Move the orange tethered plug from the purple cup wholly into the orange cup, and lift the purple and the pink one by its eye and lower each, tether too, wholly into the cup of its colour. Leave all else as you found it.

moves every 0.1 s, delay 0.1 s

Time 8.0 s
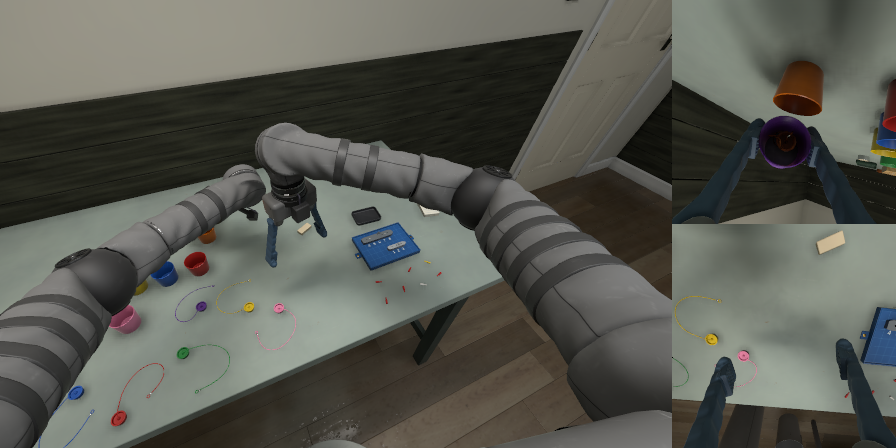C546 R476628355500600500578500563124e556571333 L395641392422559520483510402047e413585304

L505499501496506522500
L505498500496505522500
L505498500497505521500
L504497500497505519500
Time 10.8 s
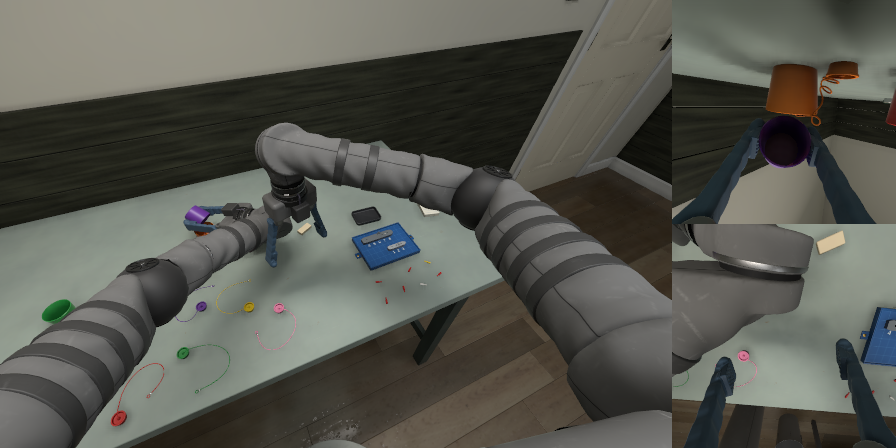C546 R476628355500600500578500563124e556571333 L398640392406522527470493405047e429592304

hold
hold
hold
hold
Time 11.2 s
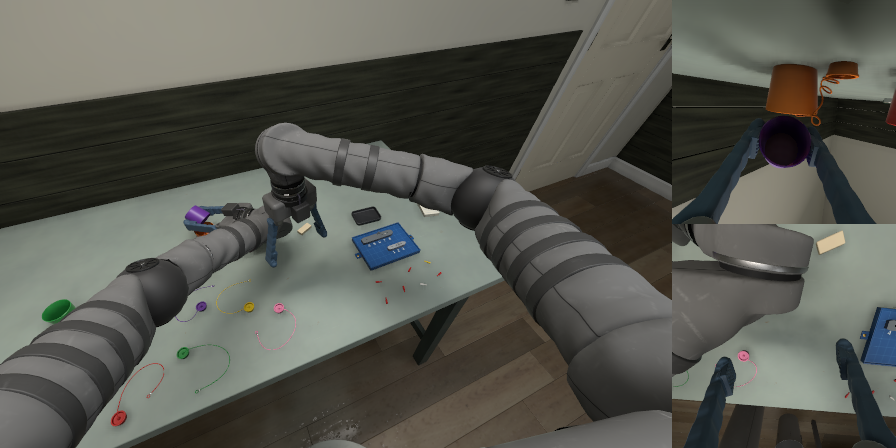C546 R476628355500600500578500563124e556571333 L398640392406522527470493405047e429592304

hold
hold
hold
hold
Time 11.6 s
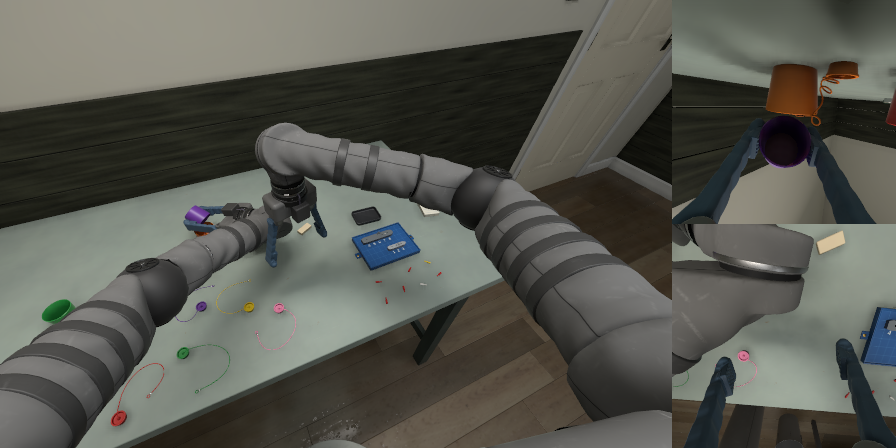C546 R476628355500600500578500563124e556571333 L398640392406522527470493405047e429592304

hold
hold
hold
hold
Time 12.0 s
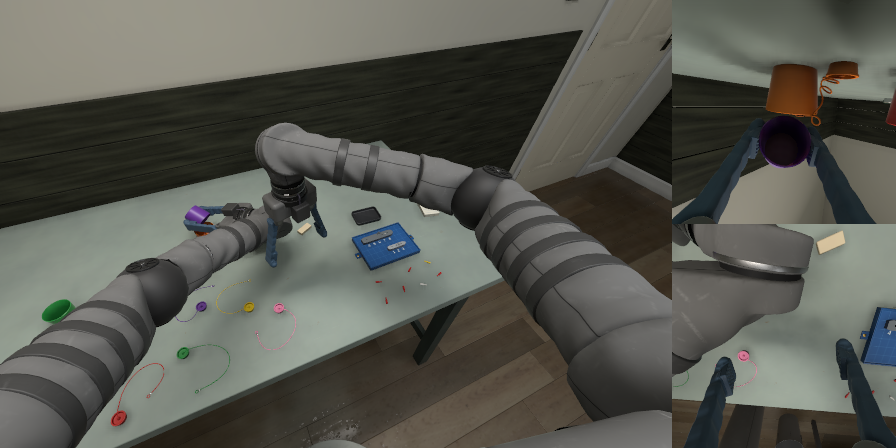C546 R476628355500600500578500563124e556571333 L398640392406522527470493405047e429592304

hold
hold
hold
hold
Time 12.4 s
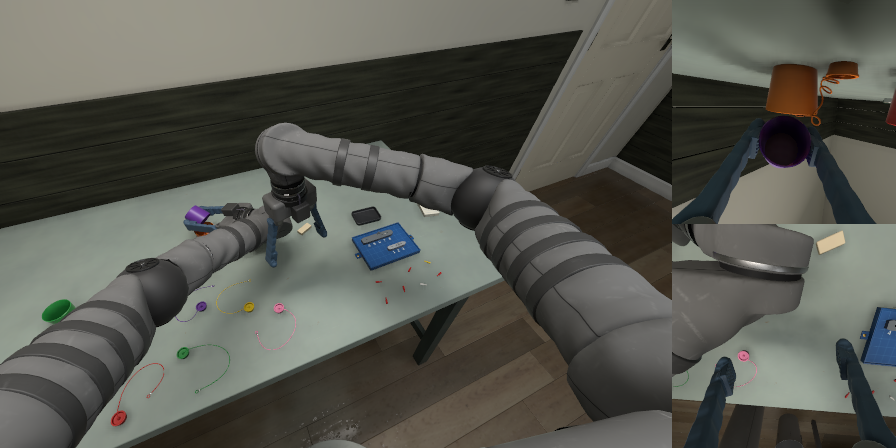C546 R476628355500600500578500563124e556571333 L398640392406522527470493405047e429592304

hold
L498501499501498493500
L496502499503496486500
L493503499505493476500
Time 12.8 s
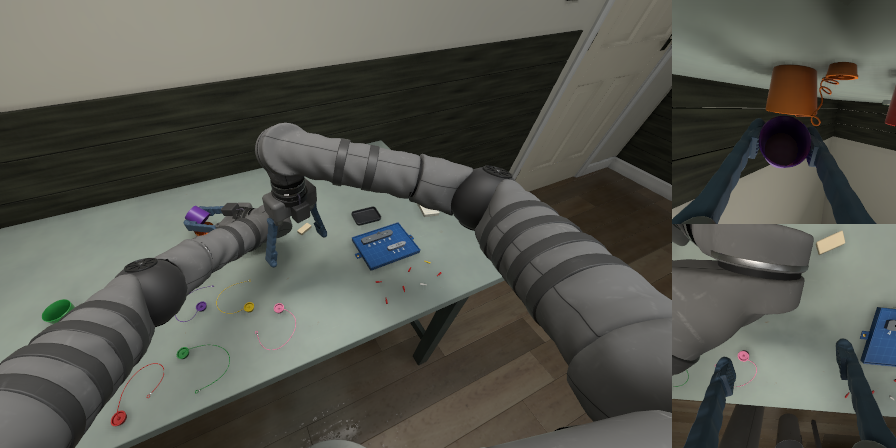C546 R476628355500600500578500563124e556571333 L398640392407527526472495404047e427591304

L493504500506491468500e462482501
L492502500507489459500
L492499499508487452500
L492499498509486447500
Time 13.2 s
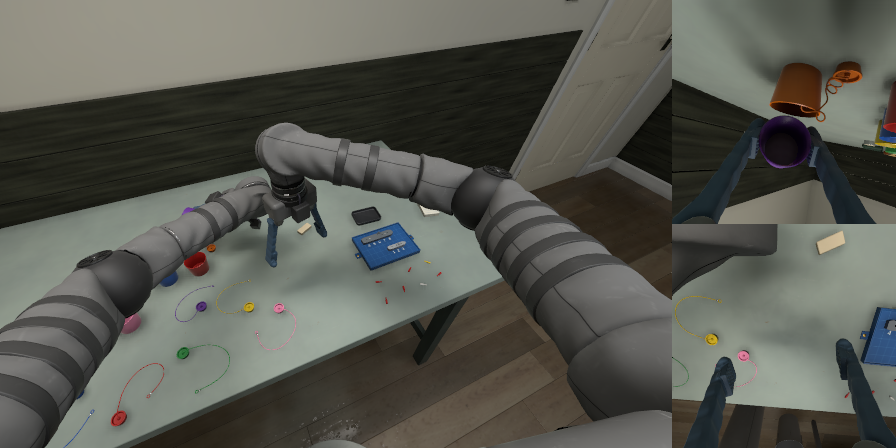C546 R476628355500600500578500563124e556571333 L395642392420556520482510402047e417587304

L495498497510485445500
L505496492510485444500
L519492484510486443500e441502465
L539489472511486443500
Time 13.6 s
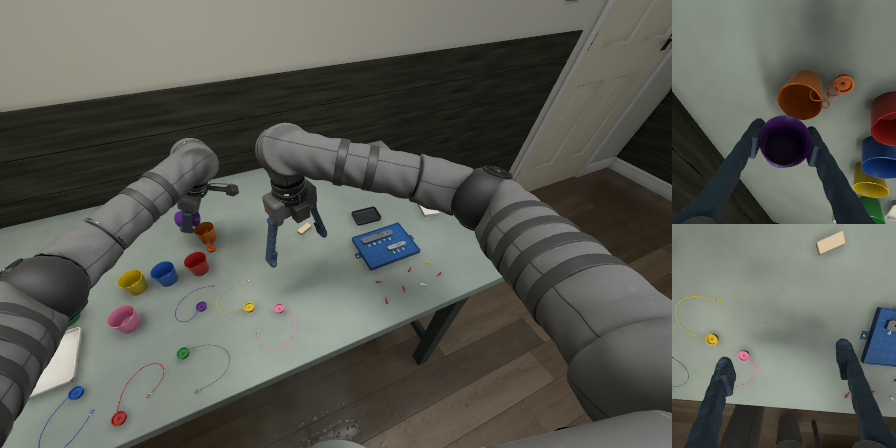C546 R476628355500600500578500563124e556571333 L396641389470593519513524404047e394583296

L554489461510486443500
L564495454510486443500
L564503454509486443500
L555513461508487445500
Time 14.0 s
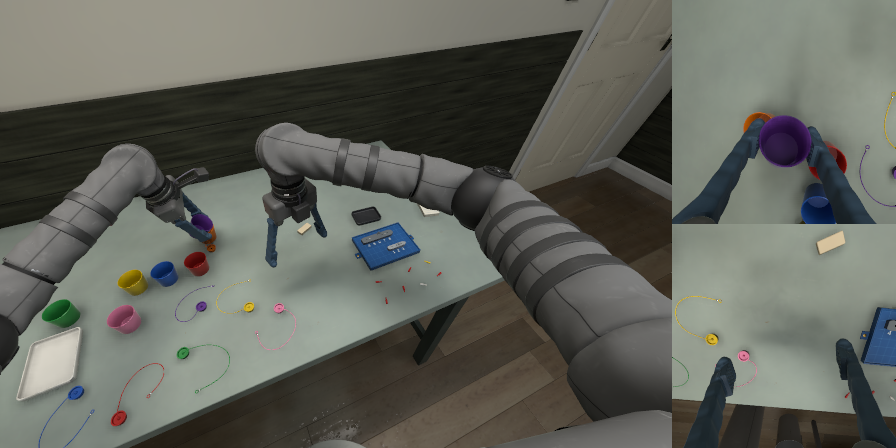C546 R476628355500600500578500563124e556571333 L415639376526591531543518411047e377593276

L542521471508488449500
L524530482506491463500
L511537491504494479500
L504535497
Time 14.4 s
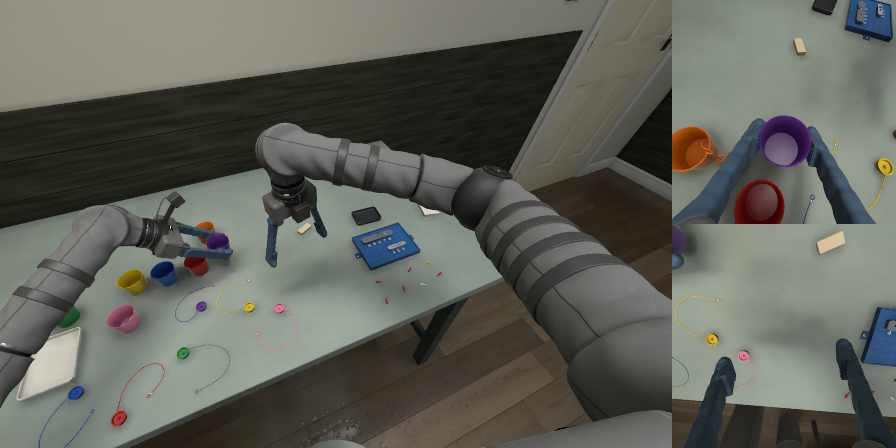C546 R476628355500600500578500563124e556571333 L425647369560568542557501418047e376608259

L502529499
L501518499
L500509499500500500528
hold
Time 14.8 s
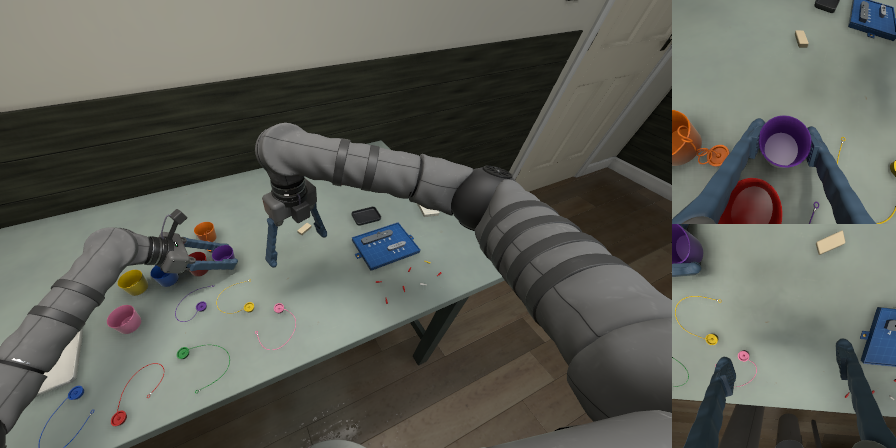C546 R476628355500600500578500563124e556571333 L426654368561567543558500418047e378611257

hold
hold
hold
hold
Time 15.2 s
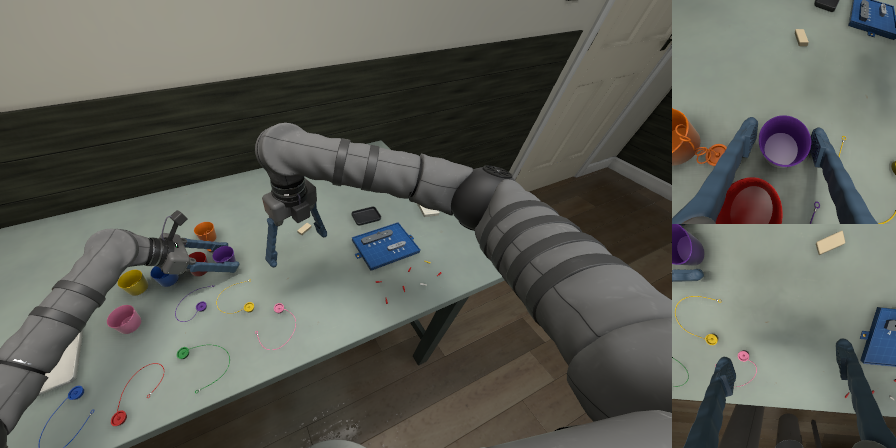C546 R476628355500600500578500563124e556571333 L426654368561566543558500418075e378611257

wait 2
L499489499
L497477499500499500470
L495463498498498500500
L494457498494496501500
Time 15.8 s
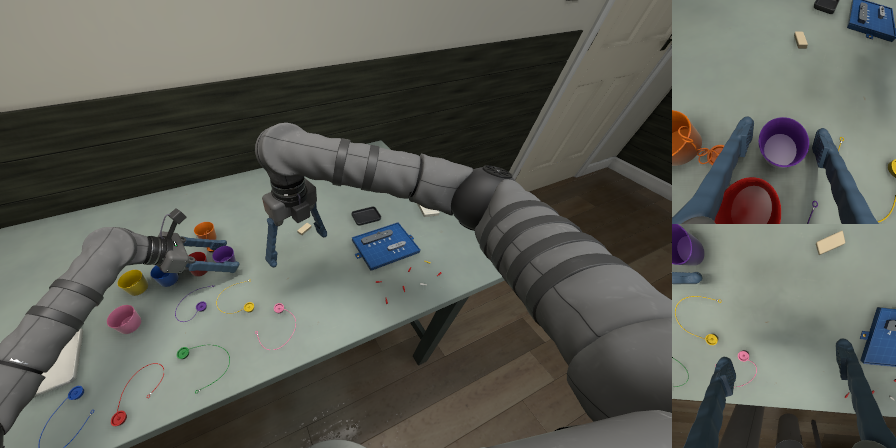C546 R476628355500600500578500563124e556571333 L425650368561567543558500419075e376609257

L491460500484487502500
L489469503473477503500
L485478508466467505500
L482485511464461507500
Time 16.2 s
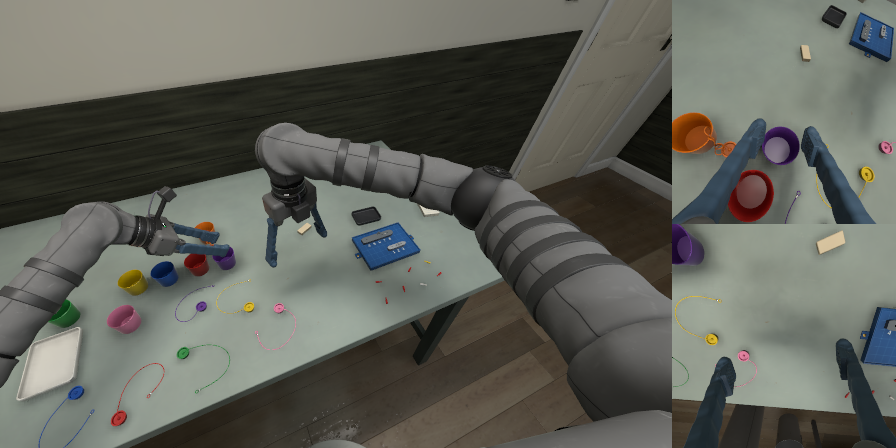C546 R476628355500600500578500563124e556571333 L423638368552576539571487431045e371598264

L479491514466457508500
L478497515469455510500e517468547
L479502516472453512500
L481506515475453514500
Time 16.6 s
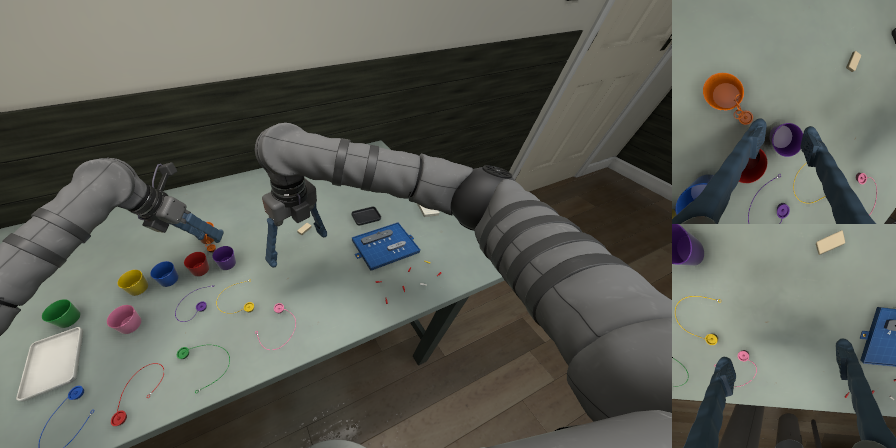C546 R476628355500600500578500563124e556571333 L416635373529592526595476479045e375587279

L484509512480455515500
L487511509484459515500
L491512506489468512500
L494511504493478509500
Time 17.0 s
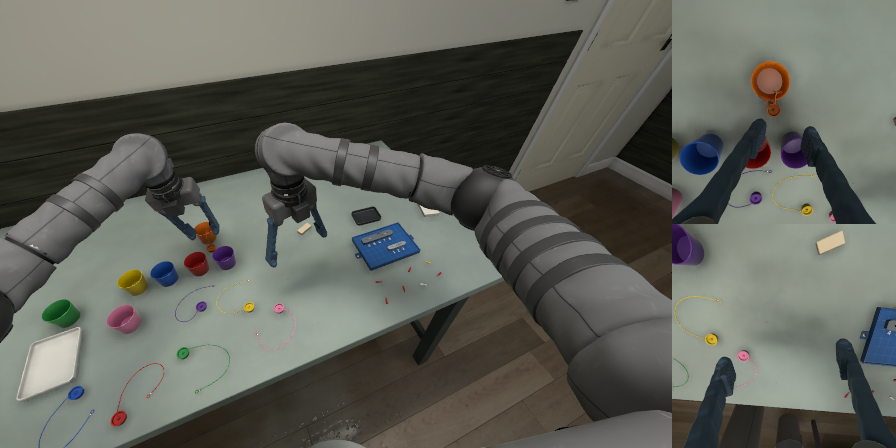C546 R476628355500600500578500563124e556571333 L411638377504599511595493532045e384580291

L497508501497488505500
L498504500499494503500
L500501500
hold
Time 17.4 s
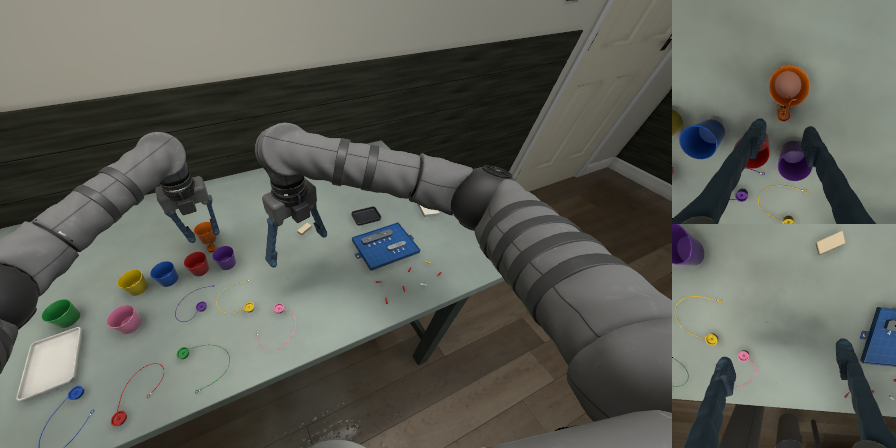C546 R476628355500600500578500563124e556571333 L409641377496600507589500546045e387579293

hold
hold
L500509502500501500497
L500518503
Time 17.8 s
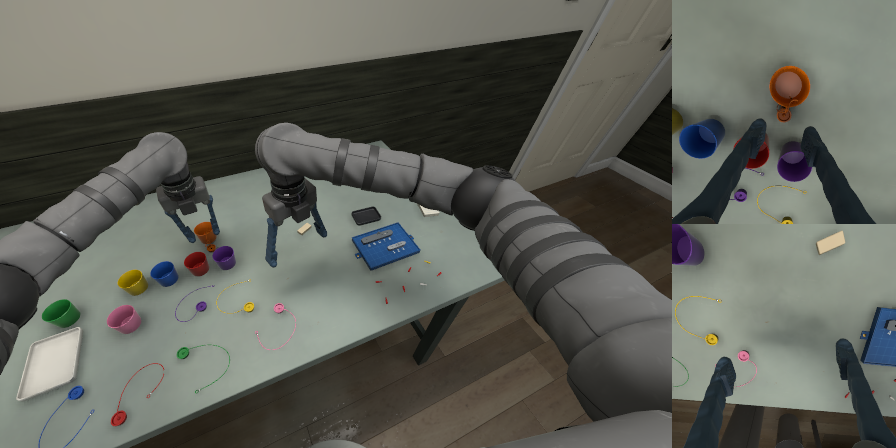C546 R476628355500600500578500563124e556571333 L409641377496600507589500546045e387579293

L499529504
L498534504
L498534503
L499531503
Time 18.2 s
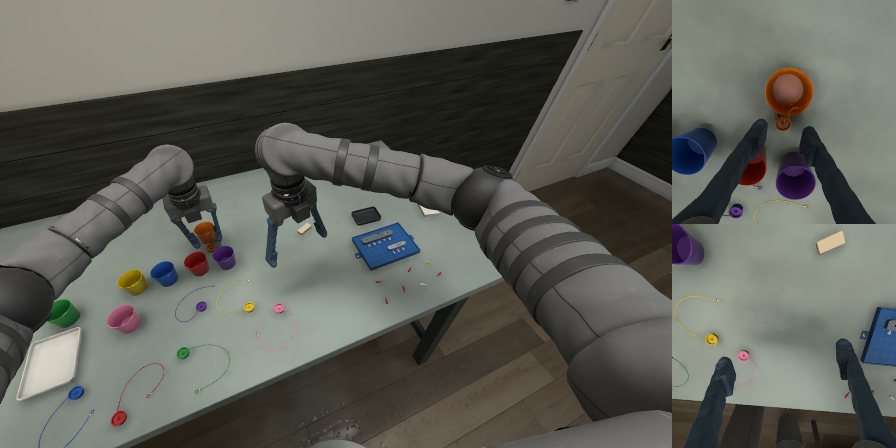C546 R476628355500600500578500563124e556571333 L409651379496600507589500545042e390584294

L500524501
L500517501
L500510500
hold
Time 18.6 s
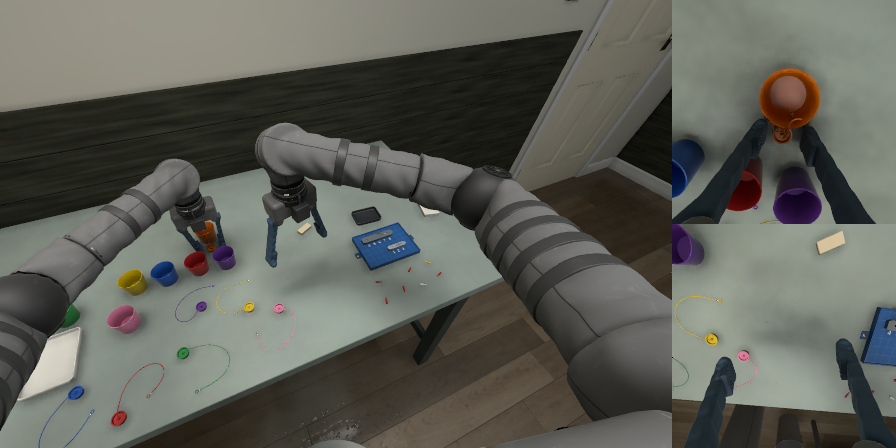C546 R476628355500600500578500563124e556571333 L409658379496600507589500545042e392586294

hold
hold
L500502500500500500490
L500502500500500500490
L500502500500500500490
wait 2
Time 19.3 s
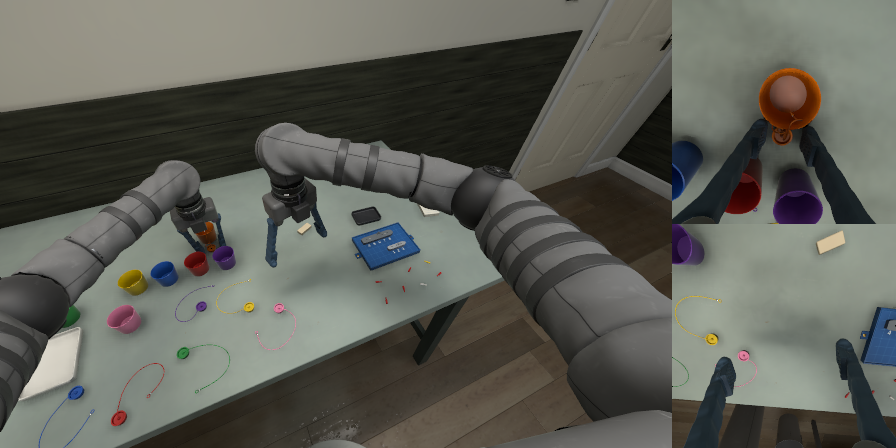C546 R476628355500600500578500563124e556571333 L409658379496600507589500545034e392587294

L499501500500500500490
L499501500500500500487
hold
hold
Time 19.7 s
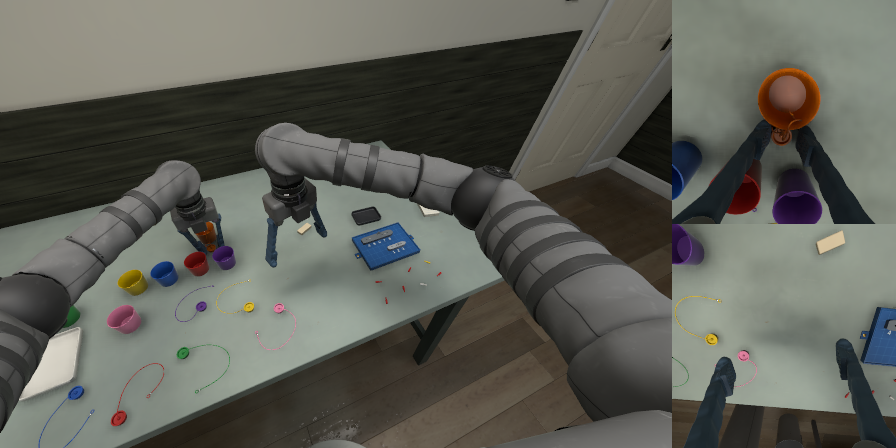C546 R476628355500600500578500563124e556571333 L409658379497600507589500545032e392587294

hold
hold
hold
L500499500500500500495
L500492500
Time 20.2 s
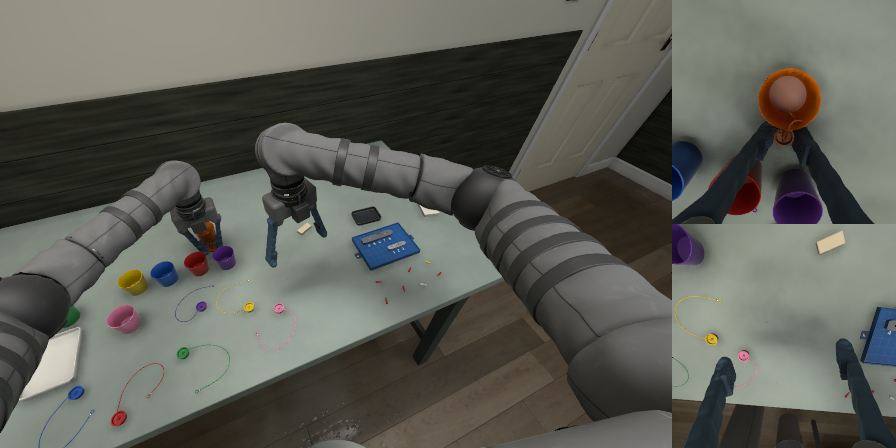C546 R476628355500600500578500563124e556571333 L409658379496600507589500545023e392587294

L500484500
L500474501
L500469500
L499466501
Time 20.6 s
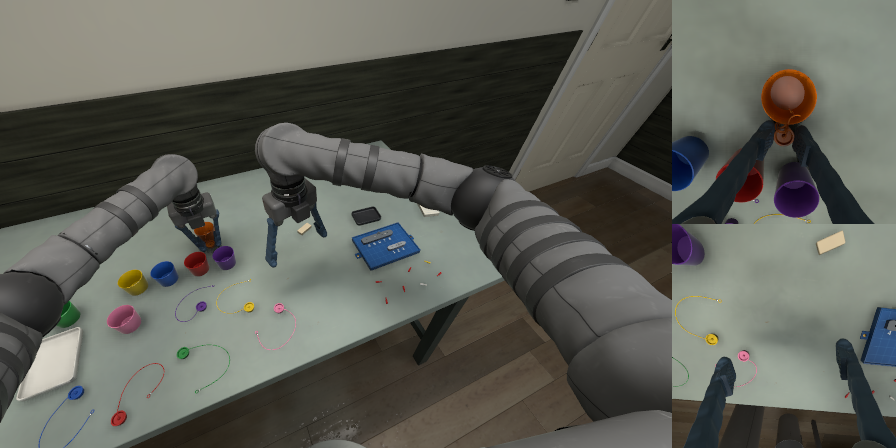C546 R476628355500600500578500563124e556571333 L409652379496600507589500545023e390584294

L498465502
L497466506
L495469510
L494477514
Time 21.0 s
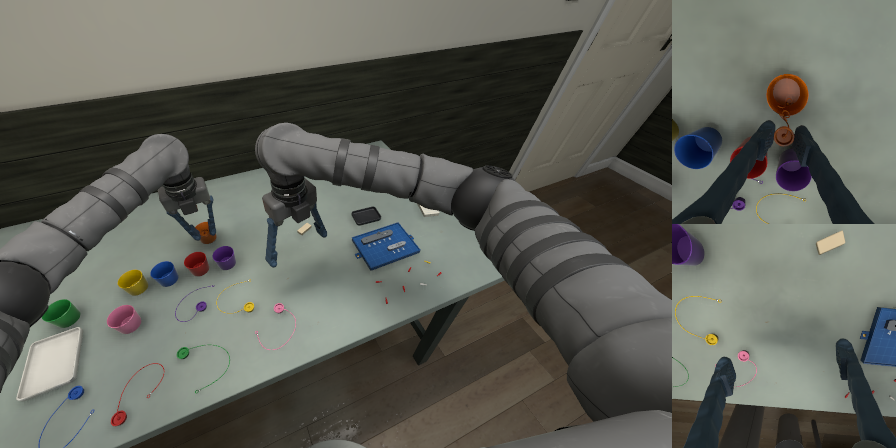C546 R476628355500600500578500563124e556571333 L408642380496600507589500545023e389580294

L493485515
L495493511
hold
hold
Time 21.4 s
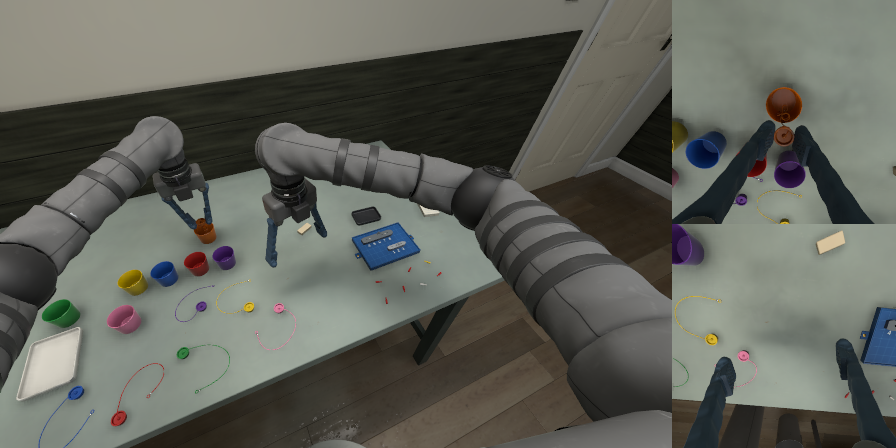C546 R476628355500600500578500563124e556571333 L406637385497600507589500545023e392575298

L499500500
hold
hold
hold
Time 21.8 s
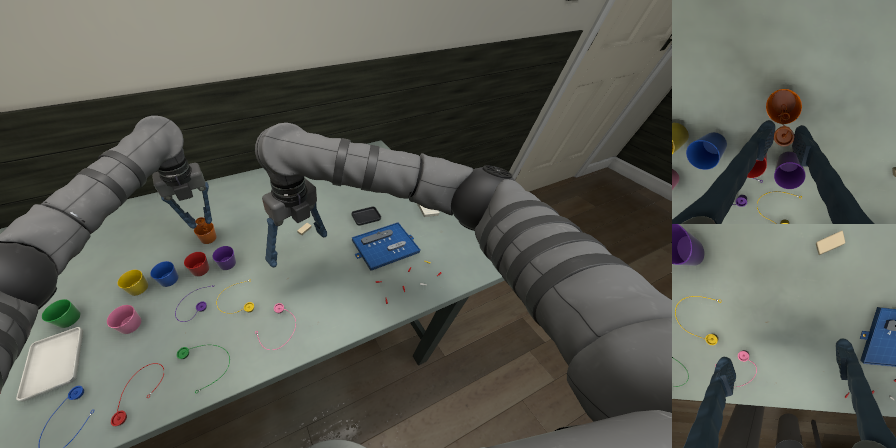C546 R476628355500600500578500563124e556571333 L406636385496600507589500545023e392576298

hold
hold
hold
hold
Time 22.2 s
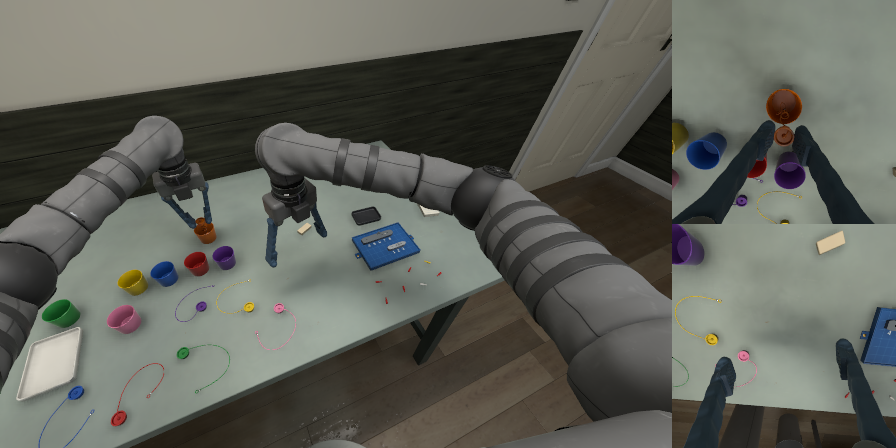C546 R476628355500600500578500563124e556571333 L406637385496600507589500545023e392576298

hold
hold
hold
hold
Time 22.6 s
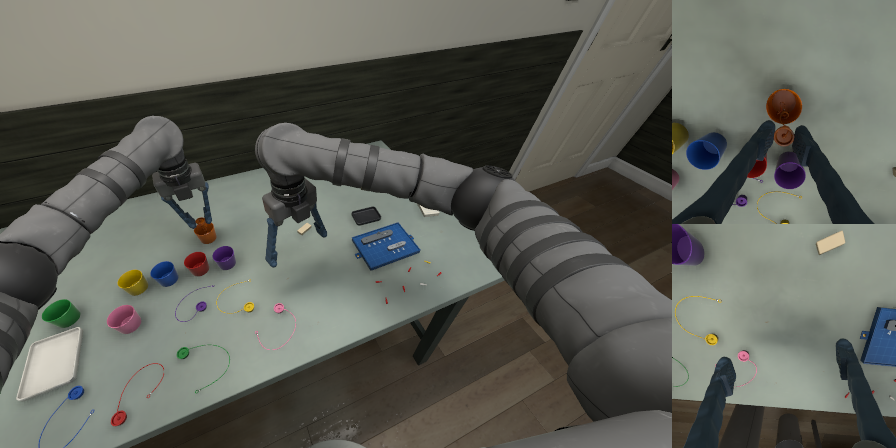C546 R476628355500600500578500563124e556571333 L406637385496600507589500545023e392576298

hold
hold
hold
hold
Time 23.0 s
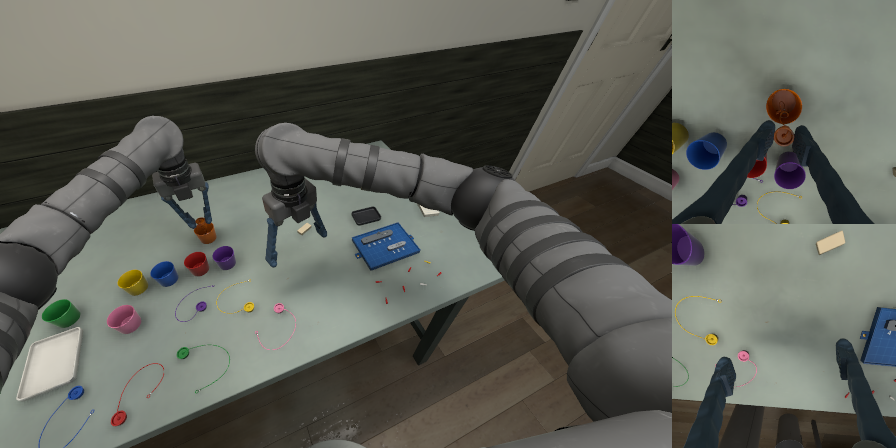C546 R476628355500600500578500563124e556571333 L406637385496600507589500545023e392576298

hold
hold
hold
hold
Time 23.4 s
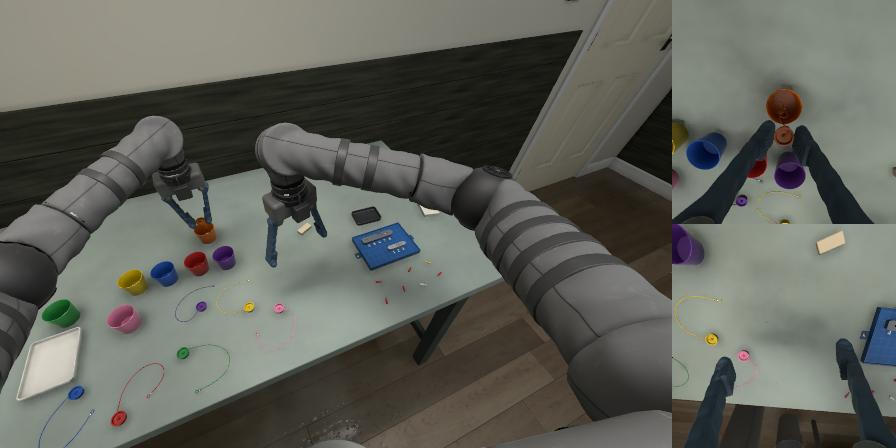C546 R476628355500600500578500563124e556571333 L406637385496600507589500545023e392576298

L496504505
L493508510
L491513513
L492517513
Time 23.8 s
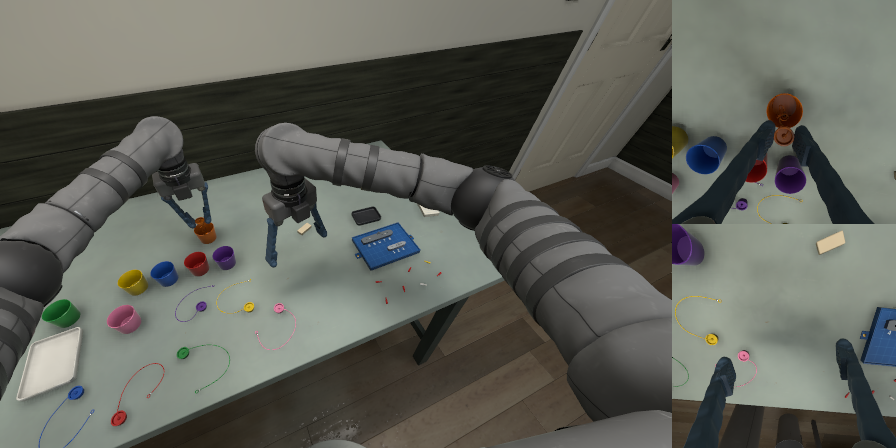C546 R476628355500600500578500563124e556571333 L405638386497600506589500545023e394575299

L493519510
L495521507
L497518504
L499515502
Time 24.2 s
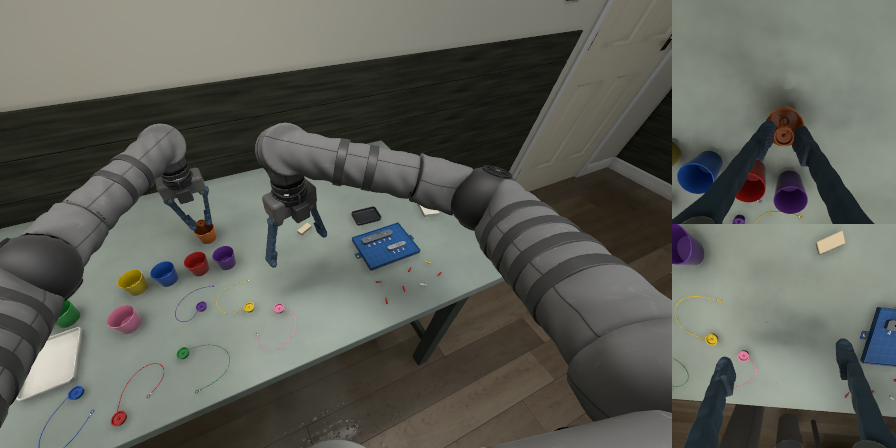C546 R476628355500600500578500563124e556571333 L403645390497600506589500545023e400576302

hold
L500504500501500500510
L500501500501500500509
hold
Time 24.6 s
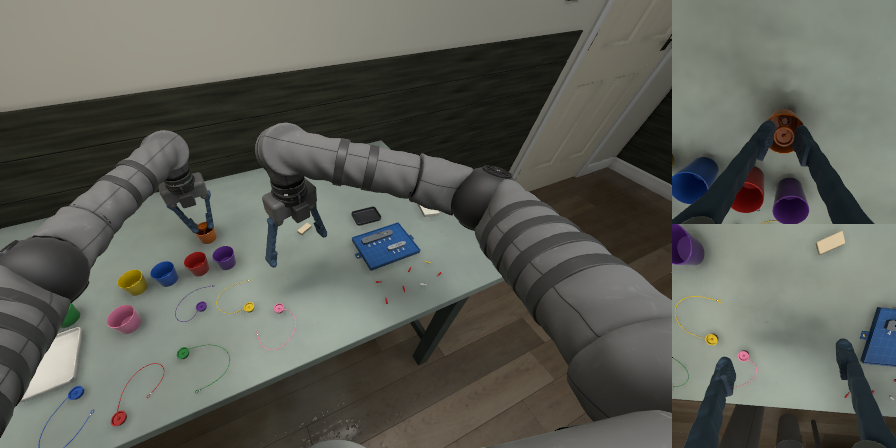C546 R476628355500600500578500563124e556571333 L403647390496600507589500545023e400577302

L500500500500500500500
hold
hold
L500499500
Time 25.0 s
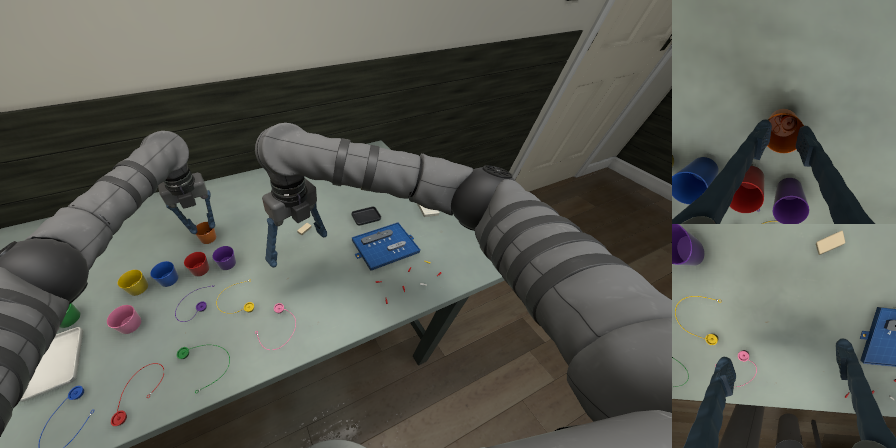C546 R476628355500600500578500563124e556571333 L402647390496600507589500545032e400577302

L500494500
L500487500
L500482500
L500480500
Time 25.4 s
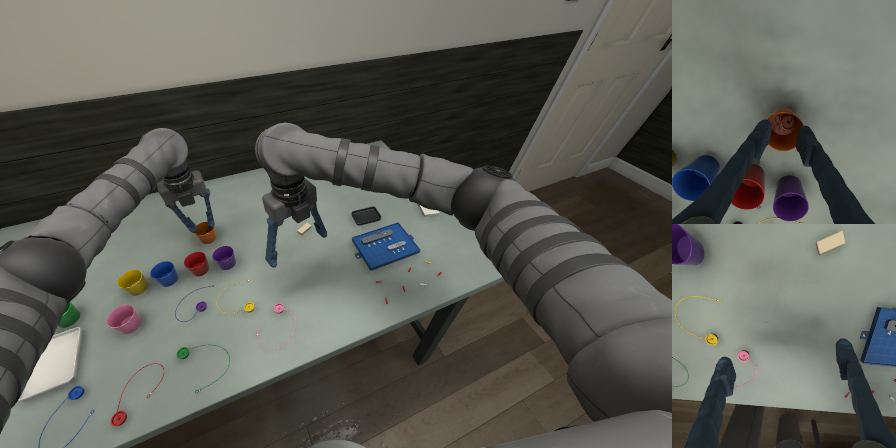C546 R476628355500600500578500563124e556571333 L402644390496600508589500545032e399576302

L500481500
L500481500
L500486500
hold
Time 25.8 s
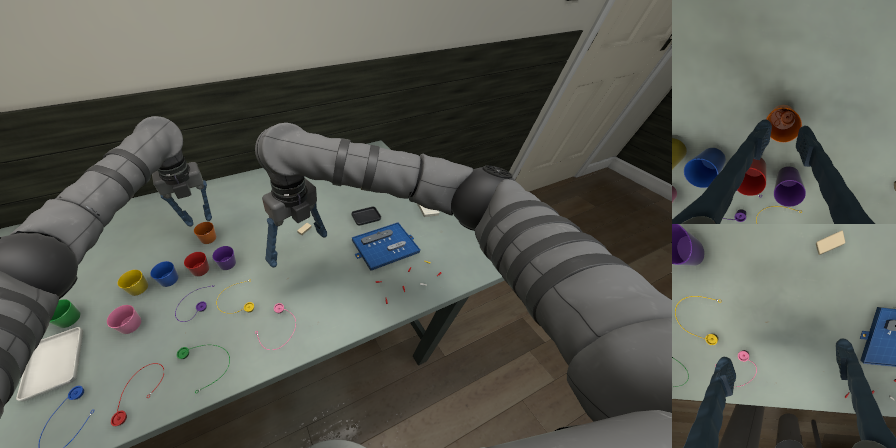C546 R476628355500600500578500563124e556571333 L402638390496600507589500545032e398575302

hold
hold
hold
hold
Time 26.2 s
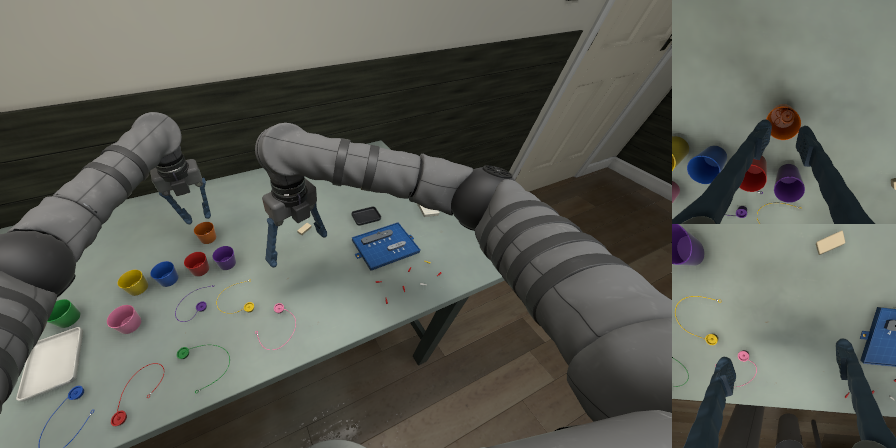C546 R476628355500600500578500563124e556571333 L402637390497600507589500545032e398574302

hold
hold
hold
hold
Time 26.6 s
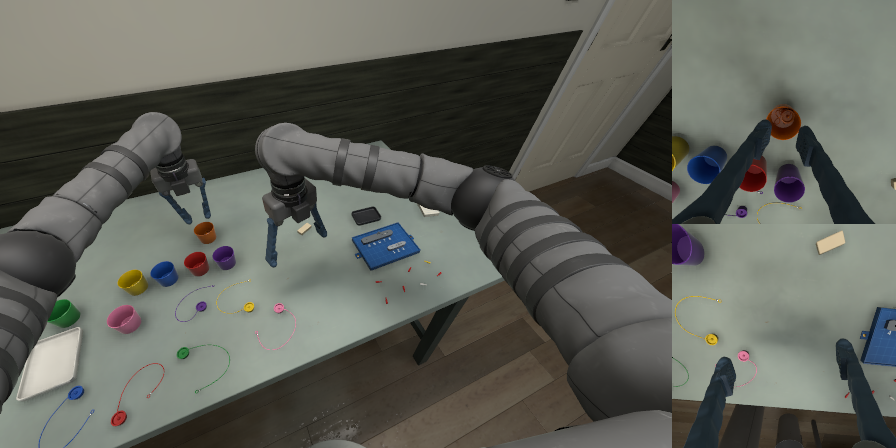C546 R476628355500600500578500563124e556571333 L402637390496600507589500545032e398574302

hold
hold
hold
hold
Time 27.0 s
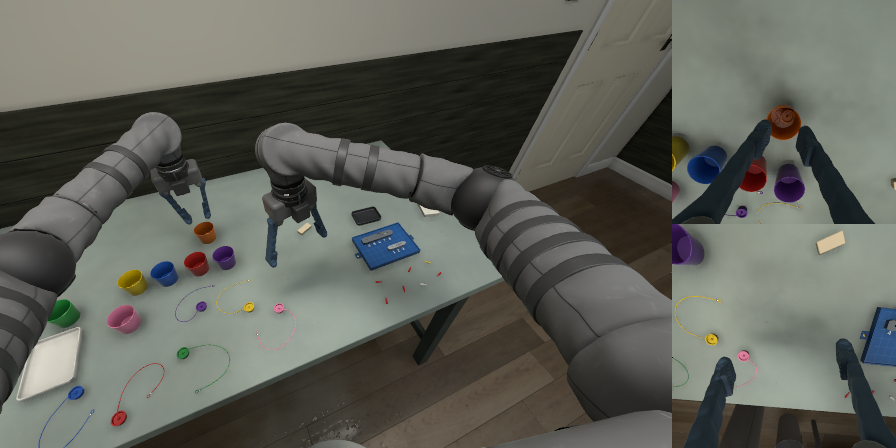C546 R476628355500600500578500563124e556571333 L402637390496600507589500545032e398574302

hold
hold
hold
hold
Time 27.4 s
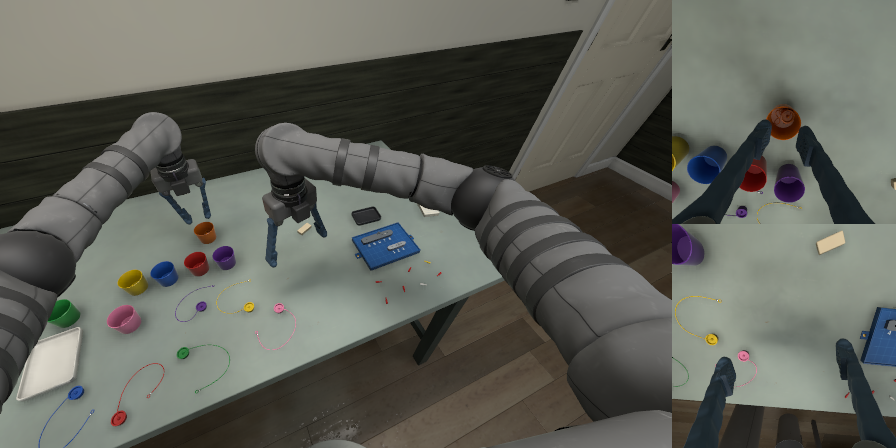C546 R476628355500600500578500563124e556571333 L402637390496600507589500545032e398574302

hold
hold
hold
hold
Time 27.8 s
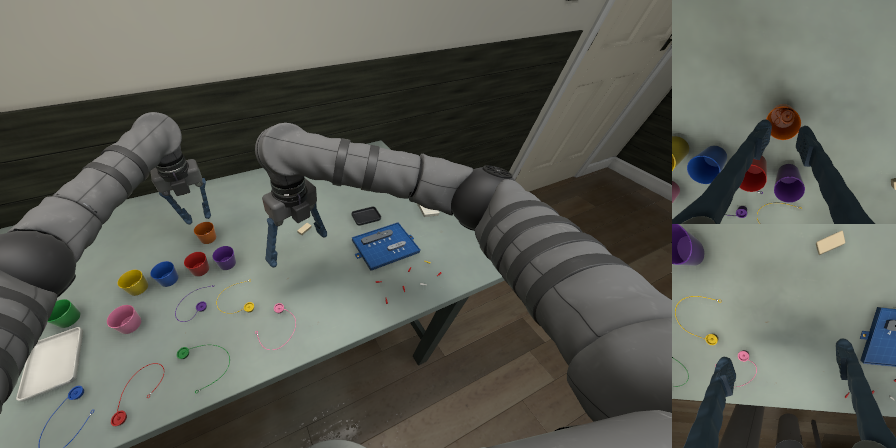C546 R476628355500600500578500563124e556571333 L402637390496600507589500545032e398574302

hold
hold
hold
hold
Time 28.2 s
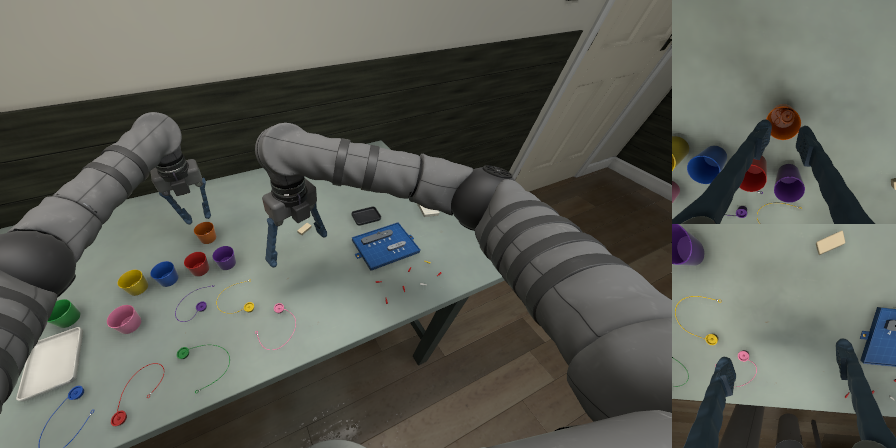C546 R476628355500600500578500563124e556571333 L402637390496600507589500545032e398574302

hold
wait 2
R489501495499498501460 L502500490500503500500
R476503490497496502460 L504499478499505500500
R456506482494492505460 L506499461499509500500
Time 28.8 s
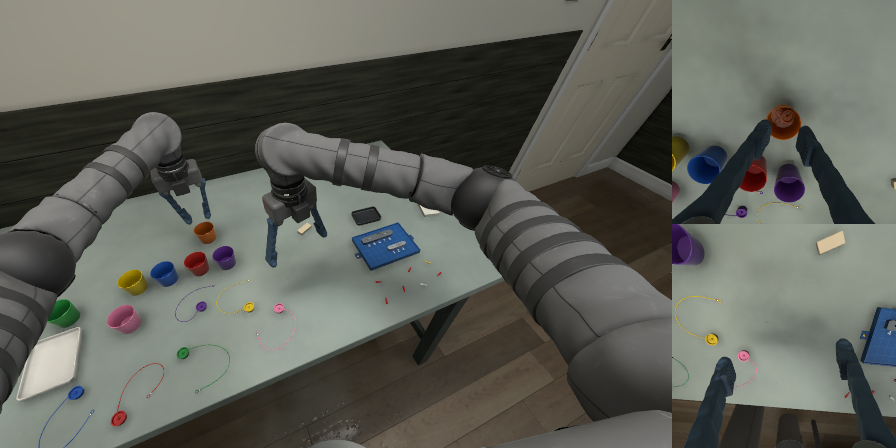C546 R476628355500600500578500563124e556571333 L403637389496600507589500545032e397574301

R444511478491489507500 L509498448498513500500
R438517475489485510500 L512499435498517500500e449511457
R441523475488483512460 L513500425497521500500
R455527480489485512460 L514503419496524500500
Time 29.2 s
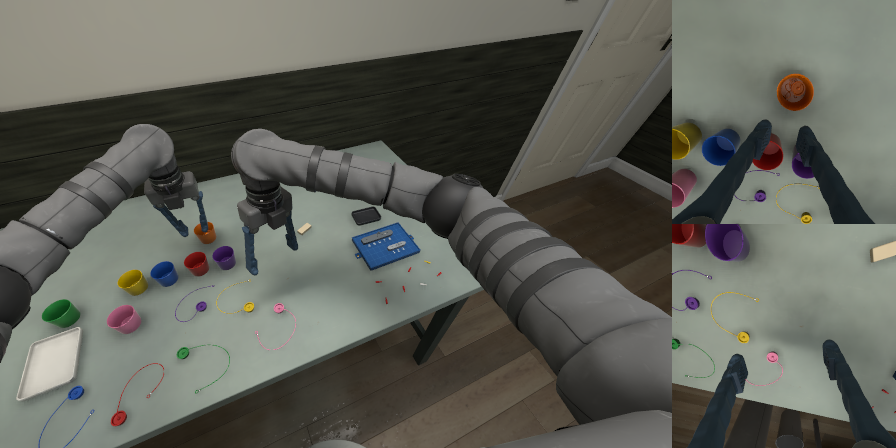C546 R459631348494599490570511571084e543575331 L405637375496600507594501533032e383579290

R471527487492488510460 L515506417495527499500
R486520494495493507460 L515512417494532499500
R495510498498496504460e498514494 L515518421494536499500
R498503500500499502468 L513524432495538499500
